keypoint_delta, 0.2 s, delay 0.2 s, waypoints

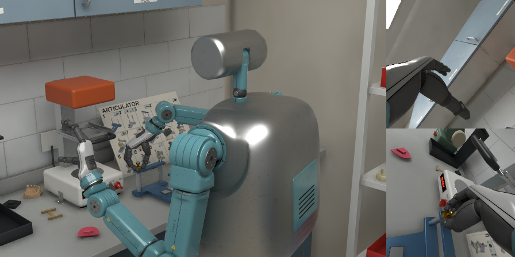R -205 716 1867, 0 100 0, -99 0 -13, 18, tips 14 30 124, 24 63 125, 6 63 125. L -376 499 1505, -80 -22 56, -24 97 5, 96, tips 15 12 123, 21 -106 124, 4 -106 125. Base. Camera 1735, 0 29 96, 100 1 0

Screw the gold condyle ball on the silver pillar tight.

R500501500480500480519500521t502508498i500496499m500497498 L500500500 B500500500
